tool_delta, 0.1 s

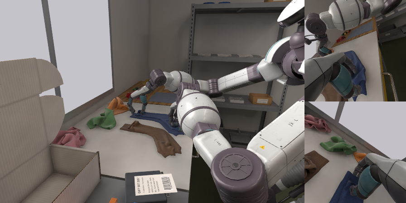R -88 437 1134, -4 100 0, -97 -4 23, 37, tips 21 29 153, 30 87 154, 6 87 154. L 142 439 931, 0 100 2, 32 2 -95, 43, tips 21 -26 153, 30 -90 154, 6 -90 154. Base. Camera 1273, 0 31 95, 100 -1 0

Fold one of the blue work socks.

R500500502500500500501t500500500i500500500m500500500 L500500501500500500501t500500500i500500500m500500500 B500500500
